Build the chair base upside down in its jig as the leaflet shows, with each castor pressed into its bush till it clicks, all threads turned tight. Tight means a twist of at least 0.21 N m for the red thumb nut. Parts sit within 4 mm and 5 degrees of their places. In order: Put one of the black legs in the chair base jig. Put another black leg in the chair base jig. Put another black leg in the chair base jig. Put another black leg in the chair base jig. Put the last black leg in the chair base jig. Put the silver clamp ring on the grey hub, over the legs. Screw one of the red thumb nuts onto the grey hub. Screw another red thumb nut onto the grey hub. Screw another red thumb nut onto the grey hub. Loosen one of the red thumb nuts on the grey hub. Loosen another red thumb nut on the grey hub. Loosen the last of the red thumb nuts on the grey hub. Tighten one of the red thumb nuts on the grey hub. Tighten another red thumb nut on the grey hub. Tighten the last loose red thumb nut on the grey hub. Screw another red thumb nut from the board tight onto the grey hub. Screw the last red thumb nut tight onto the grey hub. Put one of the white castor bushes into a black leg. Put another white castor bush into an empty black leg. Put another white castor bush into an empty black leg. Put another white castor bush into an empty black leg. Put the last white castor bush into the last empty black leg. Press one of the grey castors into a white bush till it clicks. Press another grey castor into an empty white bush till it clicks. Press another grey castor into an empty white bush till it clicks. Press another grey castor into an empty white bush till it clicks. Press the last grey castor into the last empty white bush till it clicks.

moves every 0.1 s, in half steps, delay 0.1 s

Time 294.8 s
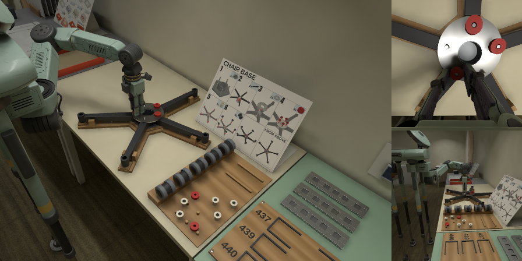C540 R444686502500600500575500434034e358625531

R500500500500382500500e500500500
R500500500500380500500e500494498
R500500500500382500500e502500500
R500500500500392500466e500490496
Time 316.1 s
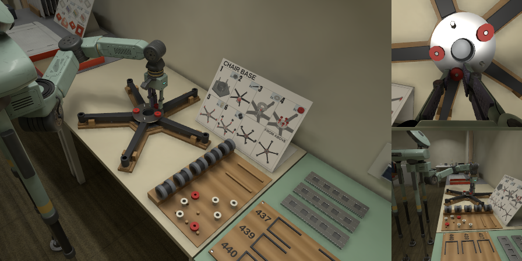C540 R465686512500600500416500554027e379638536

R500500498500618500500e496490498
R500500500500612498500
R502500500500586498500
R504500500500560498500
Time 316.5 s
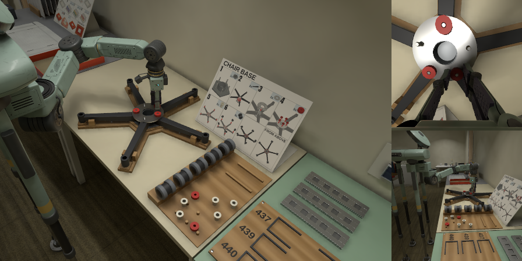C540 R465686513500600500487500599027e379638536

R502500498500536500500
R500500500500520500500
hold
R500500500500506500500
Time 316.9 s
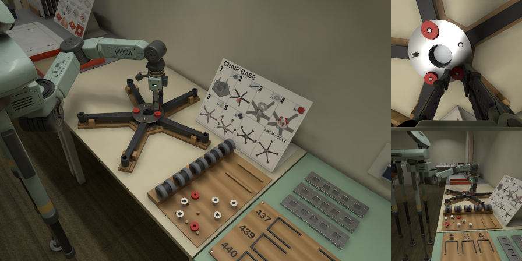C540 R465686512500600500508500600026e380640536

hold
hold
R500500500500502500510
hold
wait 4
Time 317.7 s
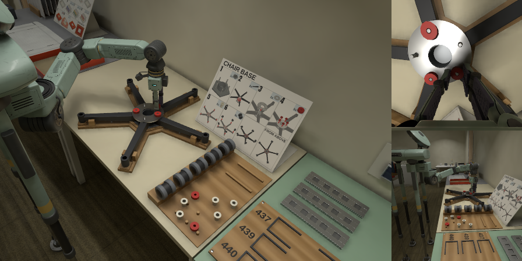C540 R465686512500600500510500600026e380640536

hold
hold
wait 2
R500488500
R500476498
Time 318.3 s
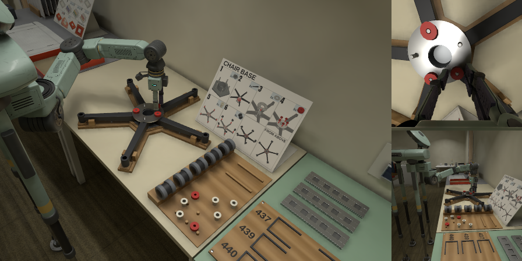C540 R465686512500600500510500599036e380640536

R505462489500494500500
R509458477500484500500
R520468449500462500500
R531488420500444500500
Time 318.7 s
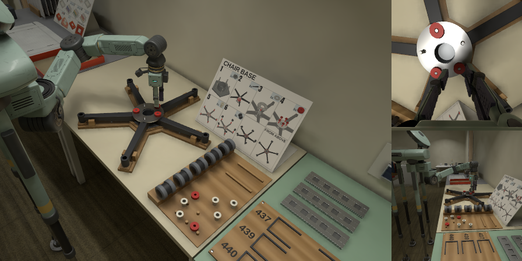C540 R466679510500600500505500600036e382636536

R540498395500428500500
R545500384500418500500
R546500378500412500500
R547500380500412498500e588464460
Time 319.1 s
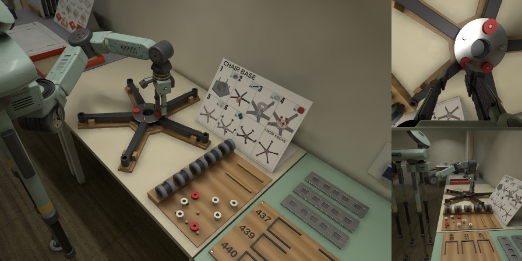C540 R474677491500600500459499591036e394628531

R546500378500412498500e594480457
R546500378498412498500e597496455
R548500376498412498500e600500446
R547500380498414498500e600512442
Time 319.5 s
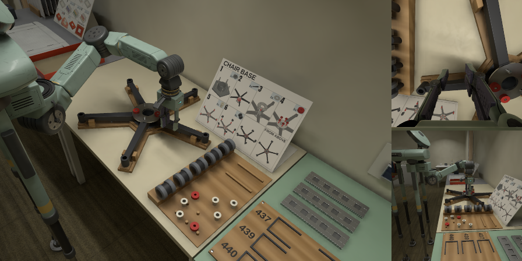C540 R483677465499600501413499550036e414623522

R545500380500414498500e595504433
R547500380500414498500e590504425
R548500378500412498500e587504415
R548502378498412498500e578496406
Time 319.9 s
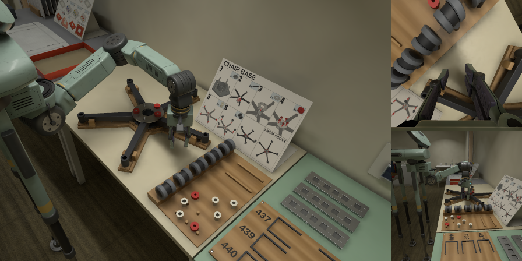C540 R493677441500600501400500491036e434623508

R547500382498414498500e569496403
R545500384500416498500e565510404
R540508397500424498500e556516411
R531522418500440498500
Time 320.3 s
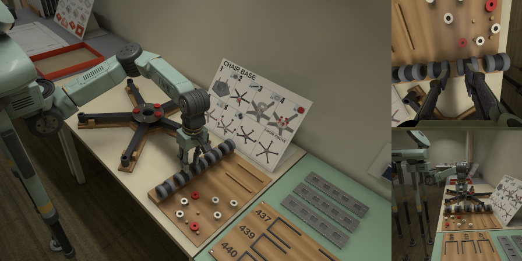C540 R502677416499600500423500436036e449624488

R520544449498462498500
R510562479498482498500
R506556495
R502534500
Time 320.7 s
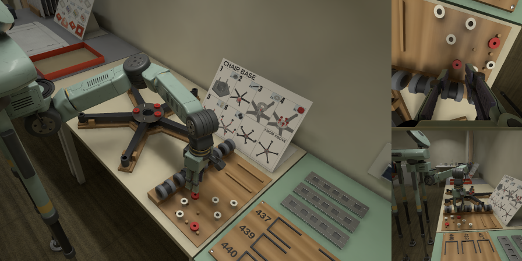C540 R507683404499600500445500416036e456628478

R500514502
R500506502500500500500
hold
R500500500
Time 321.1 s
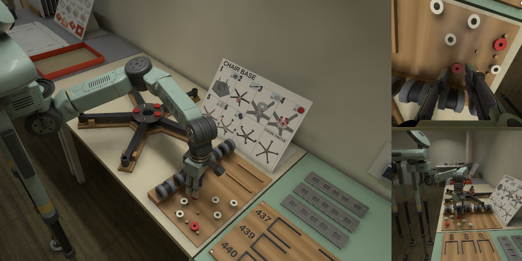C540 R507690404500600500446500416036e456630479

hold
hold
R500506500
R500516500
R500532500
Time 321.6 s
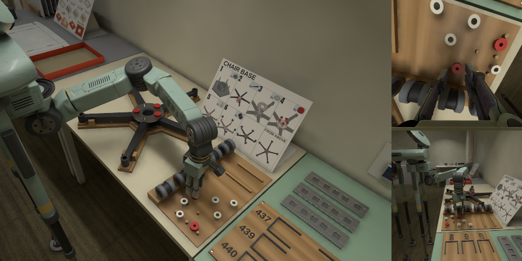C540 R507690404500600500446500416036e456630479

R500542500
R500536500
R500524500
hold
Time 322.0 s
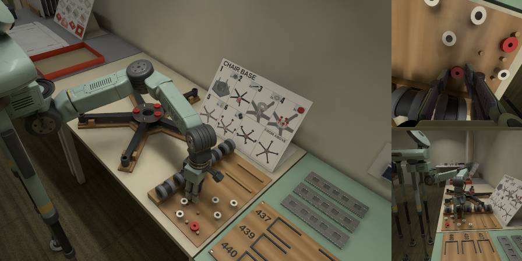C540 R507697404500600500446500416036e457633479

R500504500
hold
R500500500500500500488
hold
hold
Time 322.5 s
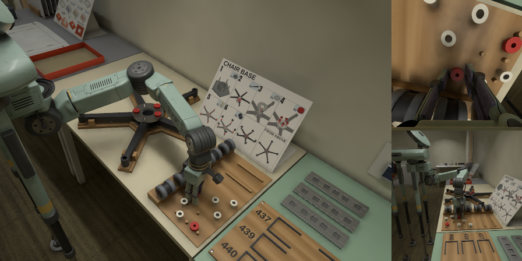C540 R507699404500600500446500416036e457634479

hold
hold
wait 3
R500490500
R500476500
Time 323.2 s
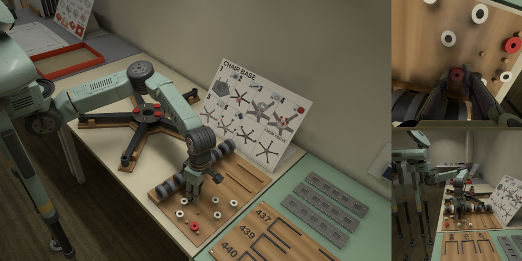C540 R507699404500600500446500416027e457634479

R500444500
R498416502500498500500
R493406513500490500500
R487418526500478500500
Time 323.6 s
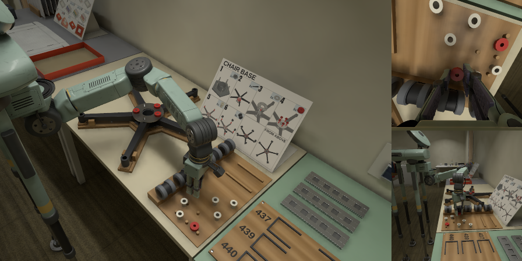C540 R507688404500600500447500415027e456629479

R474448553500456500500e467470546
R459476581500434500500e460494575
R450492606500414502500e443496597
R443498617500404502500e436510604
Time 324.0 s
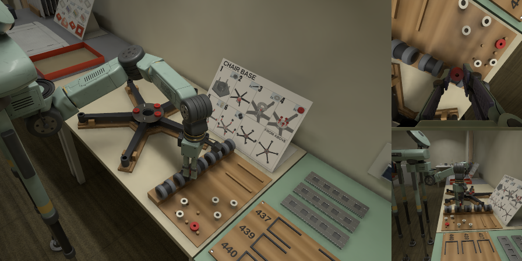C540 R502676414501600500473500404027e449623488

R440500622500398502500e421506604
R438502626500396502500e407496597
R440502626500396502500e402500590
R440502624500396502500e399510584
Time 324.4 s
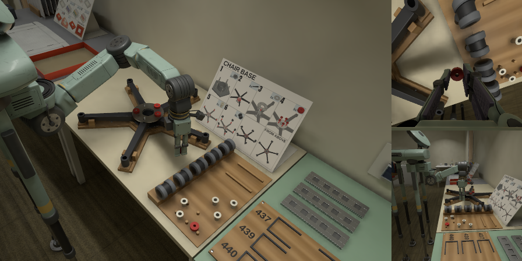C540 R491676435501600500533499406027e433623509

R440504624500398502500e392504573
R438506624500398502500e380490560
R438506626500396502500e373484549
R442506622500400502500e386512543
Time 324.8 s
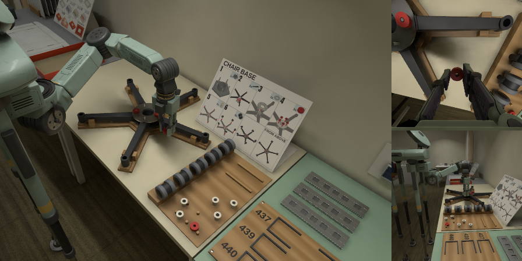C540 R477676464501600500592499460027e410623524

R440506624500400502500e389520535
R438506626500398502500e384512525
R440504622500400502500
R443504619500402502500
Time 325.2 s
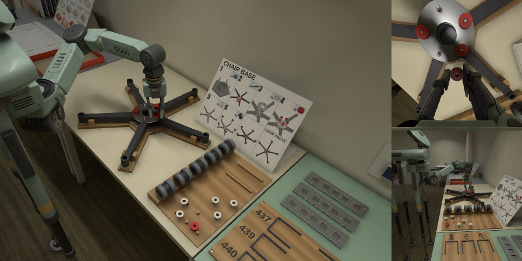C540 R465677489501600499595499530027e385625532

R451502602502416502500
R459502583502432502500
R474502553500456500500
R487500528500478500500
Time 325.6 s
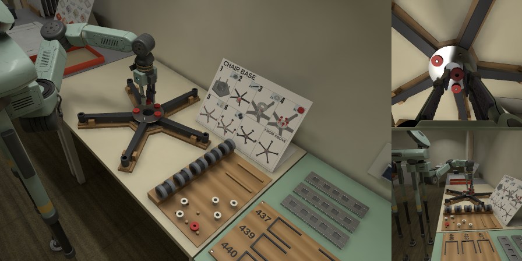C540 R454678510500600500561500579027e367622531

R497500508502492500500
hold
R500500500
hold
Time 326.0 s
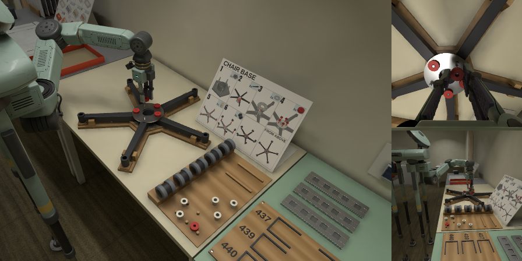C540 R453678514500600500552500585027e364622530

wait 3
R492502503500496500500
R487504508500492500500
R487512508500492500500
R493520505e494514505
